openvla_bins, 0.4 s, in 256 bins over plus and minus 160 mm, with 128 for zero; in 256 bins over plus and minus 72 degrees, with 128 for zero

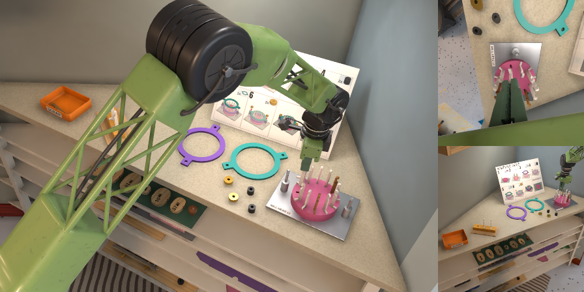R 232 64 1196, -5 72 69, 23 -67 71, 4. Camera 1004, 5 -71 -70

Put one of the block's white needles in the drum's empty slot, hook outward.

127 135 135 128 128 128 0
